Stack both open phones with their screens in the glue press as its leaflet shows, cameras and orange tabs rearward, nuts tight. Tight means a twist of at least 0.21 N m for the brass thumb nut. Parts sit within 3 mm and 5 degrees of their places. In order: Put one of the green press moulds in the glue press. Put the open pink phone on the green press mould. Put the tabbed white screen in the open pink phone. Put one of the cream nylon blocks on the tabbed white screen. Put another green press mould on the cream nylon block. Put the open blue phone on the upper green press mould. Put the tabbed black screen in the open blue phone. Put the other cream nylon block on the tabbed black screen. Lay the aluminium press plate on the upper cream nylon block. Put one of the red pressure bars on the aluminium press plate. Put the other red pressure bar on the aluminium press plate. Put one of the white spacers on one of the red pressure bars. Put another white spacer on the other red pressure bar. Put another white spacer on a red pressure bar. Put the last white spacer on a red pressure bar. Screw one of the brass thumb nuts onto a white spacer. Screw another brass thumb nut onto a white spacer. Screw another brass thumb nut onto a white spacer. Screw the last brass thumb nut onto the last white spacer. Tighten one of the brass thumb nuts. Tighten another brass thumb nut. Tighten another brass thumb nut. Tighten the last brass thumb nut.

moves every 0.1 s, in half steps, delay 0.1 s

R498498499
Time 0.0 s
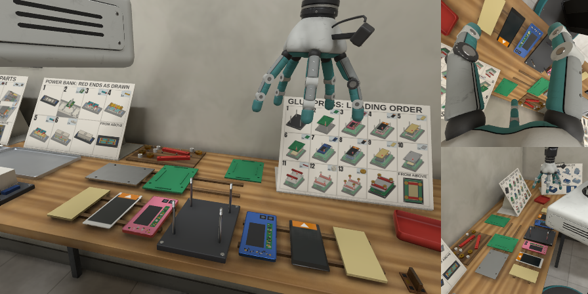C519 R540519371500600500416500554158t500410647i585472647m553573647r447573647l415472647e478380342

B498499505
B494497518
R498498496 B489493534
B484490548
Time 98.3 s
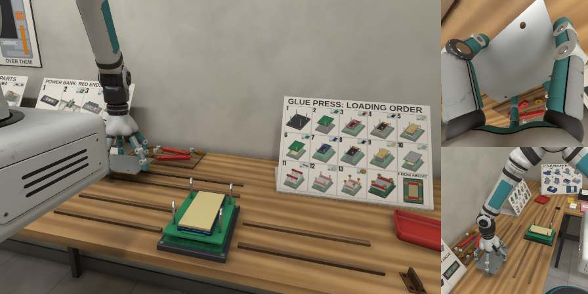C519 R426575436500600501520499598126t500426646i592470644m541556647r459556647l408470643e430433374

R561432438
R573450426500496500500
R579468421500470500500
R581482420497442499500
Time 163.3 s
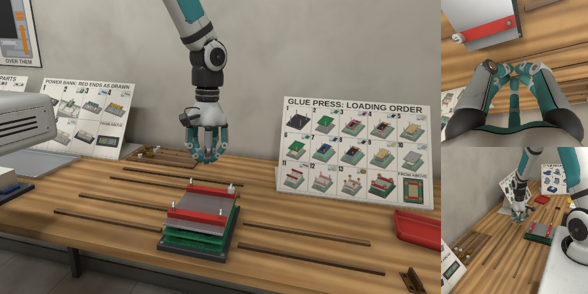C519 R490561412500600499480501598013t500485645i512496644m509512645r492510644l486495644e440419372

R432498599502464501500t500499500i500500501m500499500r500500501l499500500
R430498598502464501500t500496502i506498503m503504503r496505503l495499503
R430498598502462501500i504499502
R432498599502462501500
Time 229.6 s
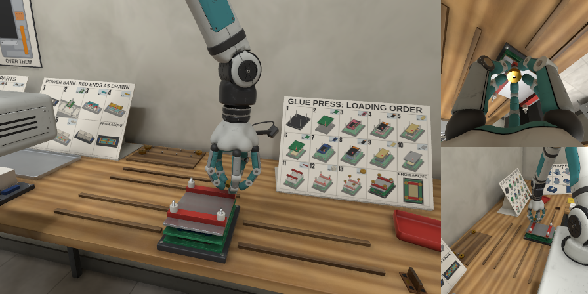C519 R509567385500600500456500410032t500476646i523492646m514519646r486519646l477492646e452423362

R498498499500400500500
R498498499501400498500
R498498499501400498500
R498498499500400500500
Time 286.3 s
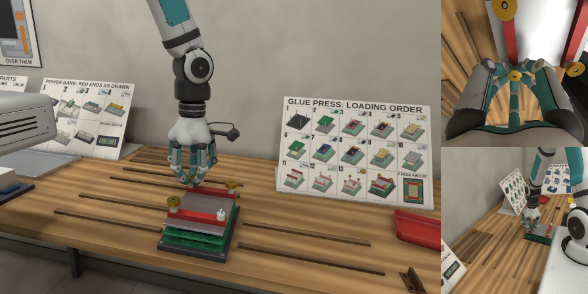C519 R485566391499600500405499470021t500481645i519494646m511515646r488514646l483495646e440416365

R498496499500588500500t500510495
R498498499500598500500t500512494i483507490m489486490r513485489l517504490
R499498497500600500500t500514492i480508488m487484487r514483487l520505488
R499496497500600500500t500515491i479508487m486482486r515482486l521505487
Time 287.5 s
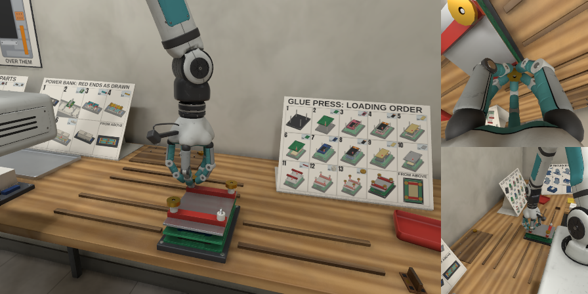C519 R485566390500600500524500597020t500482645i518493646m511514646r489514646l483495646e440416365

R498498499500602500500
R498496499500602500500
R498498499500600500500
R498498499500600500500
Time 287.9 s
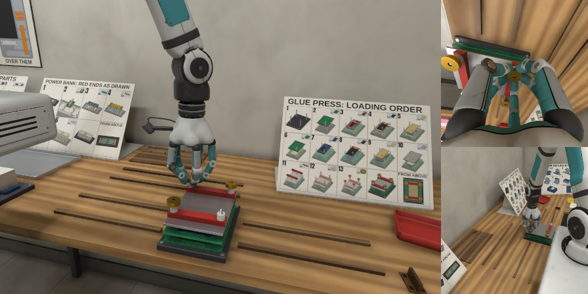C519 R485566390500600500585500552020t500482645i518494646m511515646r488514646l483495646e440416365

R498498499502600501500
R498498499502600501500
R498498499500600500500
R498498499500600500500t500514492r516483485l521504487
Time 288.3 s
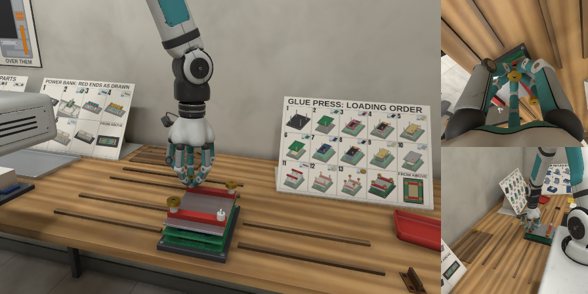C519 R485566390500600500598500478020t500482645i518494646m511515646r488514646l483495646e440416365

R498498499500600500500
R498498499500600500500
R498498499500600500500
R498498499500600500500
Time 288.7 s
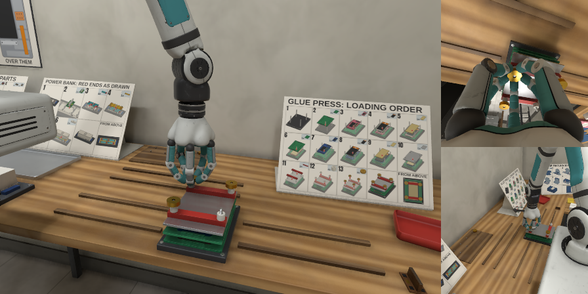C519 R485567390500600500555500416020t500482645i518494646m511515646r489514646l483495645e440416365

R498498499500600500500
R498498499500600500500t500513493i481509488m488484488r515485488l519503489
R498498499500600500500t500506497i491504495m494492495r507493495l509501496
R498498499500600500500t500499500i499500500m499500500r500499500l500500501
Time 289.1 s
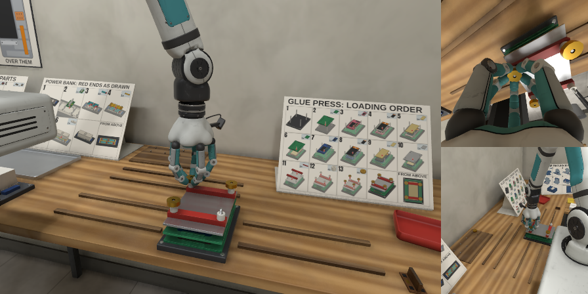C519 R485567390500600500481500402020t500482646i518494646m511514646r489514646l483495645e440416365

R498498499500582500500i501500500m500501500r499500500l499500500
R498498499500542500500r499500500
Rt500500499i500500499m500501499r500500499l500499499
Rt500499499i501500499m501501499r499501499l499499499
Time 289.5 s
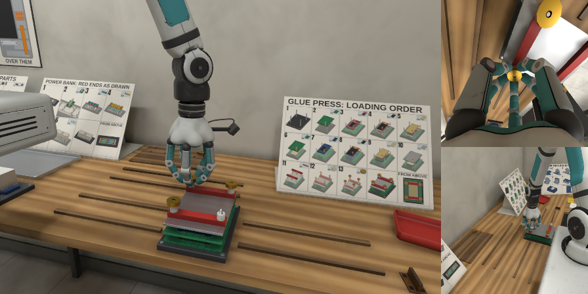C519 R485566391500600500431500427024t500480646i520493646m512516646r487516647l481495646e440416365

Rt500497499i503500499m501502499r498503499l497498499
Rt500497500m501502500
R500488500500498500500i503500500m501502500
R501468503500494500500t500498501i502499501m502503501r499503501l497499501
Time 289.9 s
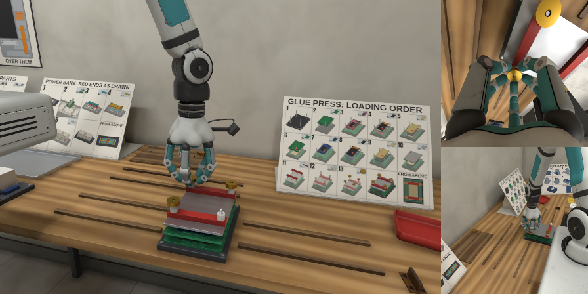C519 R484566391500600500431500427030t500477645i523493645m513518645r486518645l478493645e440416365

R498458520500474500500t500498501m502503501r499503501
R497464547500442500500t500498501l498499501
R499476572500418500500i501500501l498499501
R498488585500408500500
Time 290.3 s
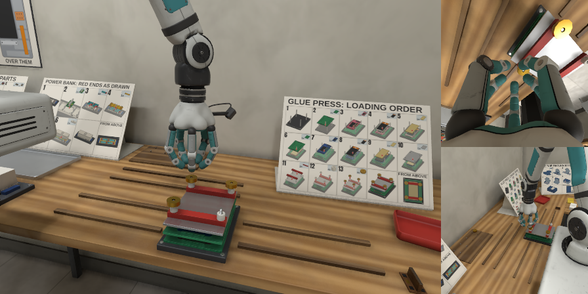C519 R484558398500600500457500410035t500475646i524492646m515521646r485521646l476492646e435413365

R497496591502404501500t500499500
R496500593502402501500
R497500591502402501500
R497498591503402499500
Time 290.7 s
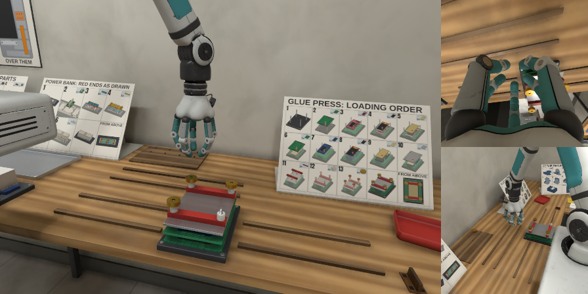C519 R484558419500600499530499405036t500474646i525492647m515521646r485521646l475492647e435416374

R497498591503402499500
R496498588502402501500
R496498588502402501500
R498498590503402499500
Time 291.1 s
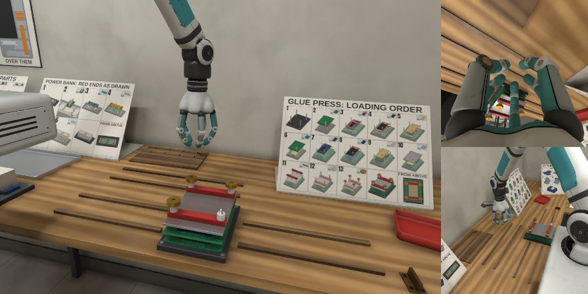C519 R483558439500600500587500452036t500474646i525492647m515521646r485521646l475492647e436422384

R497498591501402498500
R497498591500402500500
R498502590502402501500
R496510588502404501500
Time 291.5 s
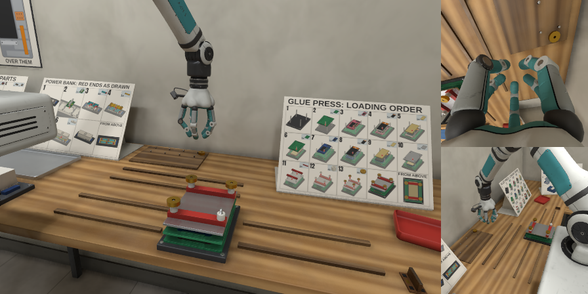C519 R483558460500600499597500525036t500474646i525492647m515521646r485521646l475492647e436430394

R495518586503402499500
R497530582503402499500
R499544572501408498500
R498558555501418498500
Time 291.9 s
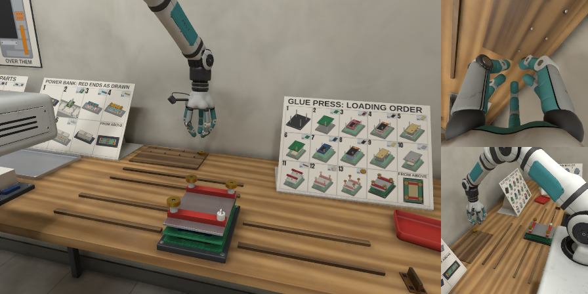C519 R482564479500600500554500584036t500474646i525492647m515521646r485521646l475492647e437443405

R498560534502442501500
R498552515502472501500
R500536504
R500516500
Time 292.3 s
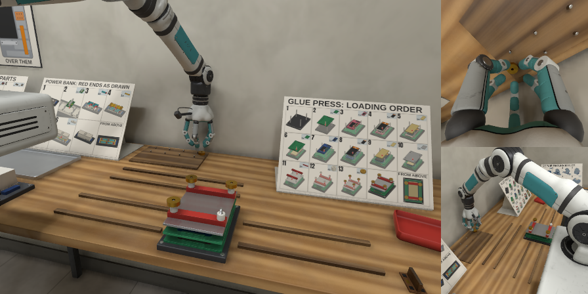C519 R482576486499600499520501598036t500474646i525492647m515521646r485521646l475492647e439457412

hold
hold
hold
hold
R505504499
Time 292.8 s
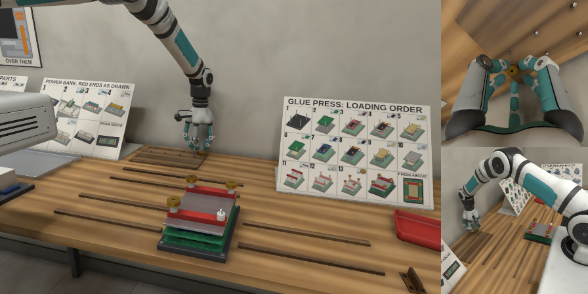C519 R482578486500600500521500598036t500474646i525492647m515521646r485521646l475492647e439459412

R510512499
R510514499
R509512501
R505512499
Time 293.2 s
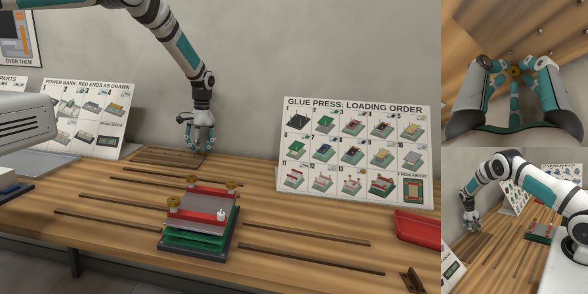C519 R483580487500600500521500598036t500474646i525492647m515521646r485521646l475492647e440461413

R502514497
R501512498501500498500
R498510499
R498508499
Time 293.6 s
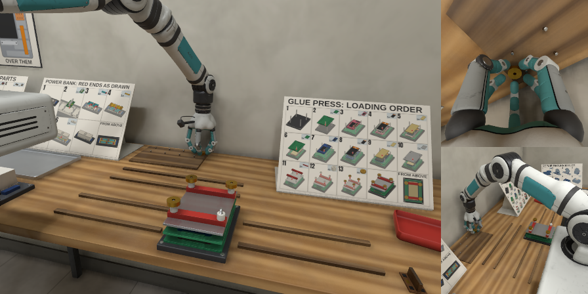C519 R484583487500600500521500598036t500474646i525492647m515521646r485521646l475492647e441464413

hold
R499500497
Rt500501500i498501500m499499500r501499500l502500500
Rt500504500i495502500m497496500r503497500l505501500
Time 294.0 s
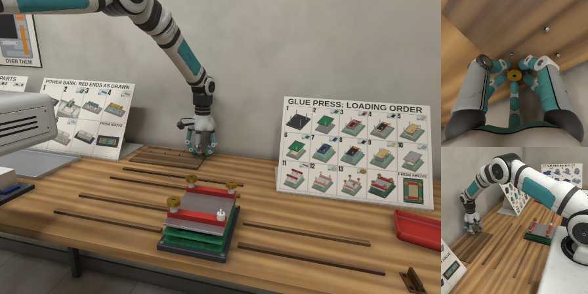C519 R484585487500600500521500598036t500474646i525492647m515521646r485521646l475492647e441465414

Ri495502500l505502500
Rt500504500i495501500m497496500r503496500l505502500
Rt500503499i494502497m497495498r503496498l505502498
Rt500513494i481506489m489484490r511484490l518506490
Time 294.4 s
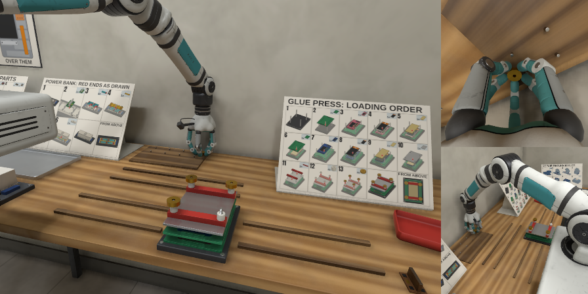C519 R484585487500600500521500598027t500478646i520494647m512517647r488518646l480494647e441465414

Rt500522487i470510478m483475479r518475479l529510479
R499492497t500515491i477508485m487482486r513481486l522507485
R499486497i478508486m488483487l522507486
R499478497
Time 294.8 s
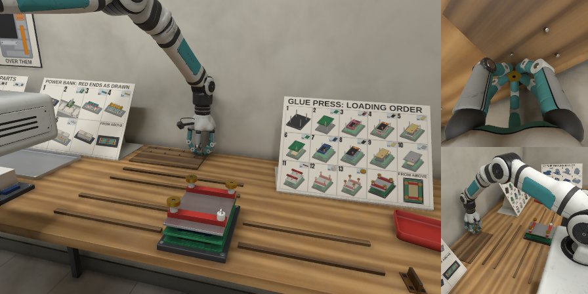C519 R484584486500600500521500598021t500481645i517494645m509514644r489515645l482494645e441464413

R499474495t500516491i477509485m488481486r514480485l524508484
R499480495t500518490i475510483m486479484r515478483l526508482
Rt500518489i474510481m486478483r516477482l527509481
Ri473510481
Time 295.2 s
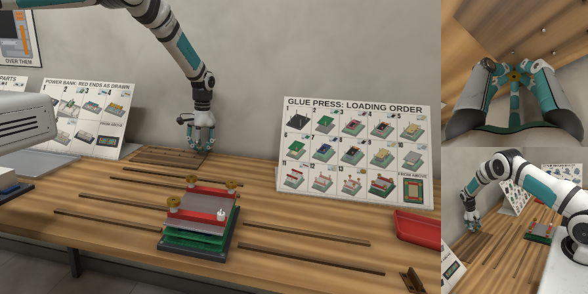C519 R484580486500600500521500598020t500481645i517494645m509514644r489515645l482494645e440461412

Rr516477481l528509480
R502496497
R515484483
R529472466i474510482m486479483r515477482l527508481
R541462450
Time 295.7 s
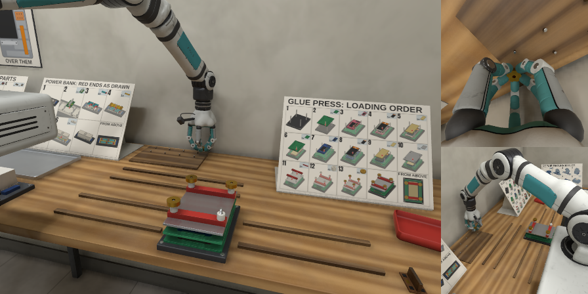C519 R485579485500600500521500598020t500481645i517494645m509514644r490516645l482494645e441460412

R547456437500496500500
R538458420500478500500i476511482r512476482
R524462405499460502500
R514466394500450500500
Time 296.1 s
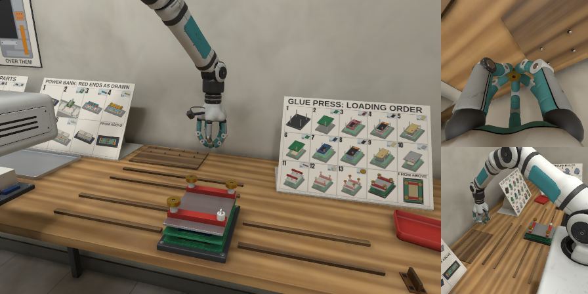C519 R495571471500600501514499599020t500481645i516493645m509514644r491516645l482495645e445449403

R508468389498448499500
R507468387498448499500i476512482r511475482l528508480
R506470389498448499500
R504472388497448501500
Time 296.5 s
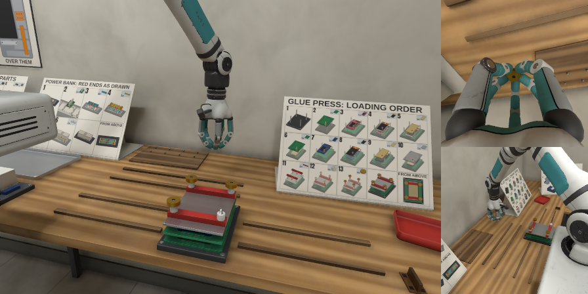C519 R497564447500600501475499597020t500481645i516494645m509514644r491516645l482494645e445434390

R505472386499448502500
R507472387500450500500
R507476387498450499500i476512483m488478484
R505482386498448499500
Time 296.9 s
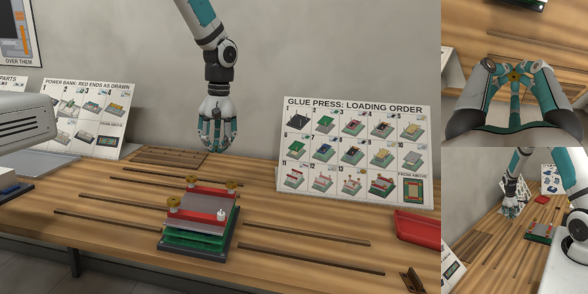C519 R499558422500600501439499580020t500481645i516494645m509515644r490515645l482494645e443422377

R506486385498448499500
R506490385498448499500
R506492385498448499500i477513483r510474482
R504496384497448501500
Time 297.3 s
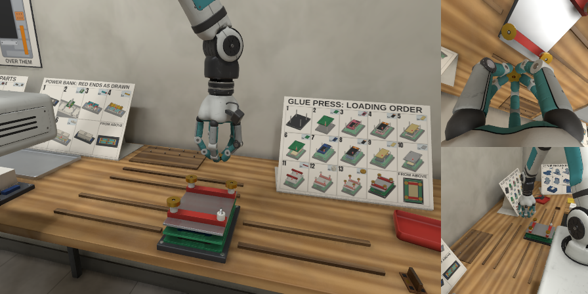C519 R500555397500600501413500550020t500481645i516494645m509514644r490515645l482494645e441416364

R506498385499448502500
R506498389500454500500
R505498398498464499500
R502498419498480499500
